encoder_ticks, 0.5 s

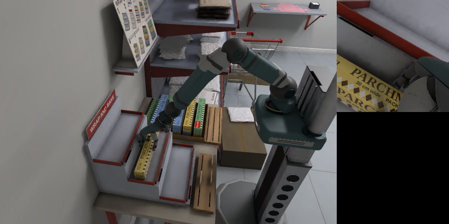R joints -20 47 96 -3 26, 657 250 1015, 0 28 -96, 100 -1 -1, 27, tips 14 17 124, 15 73 125, 6 44 63. Torso joints 788. Base. Camera 407 986 1845, 15 -77 -62, -98 -19 -1
1819,2587,3141,2013,2344,27,14,17,124,15,73,125,6,44,63,788,0,0,2048

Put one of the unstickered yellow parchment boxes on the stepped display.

1817,2577,3171,1963,2346,35,14,11,124,15,78,125,6,44,63,788,0,0,2048
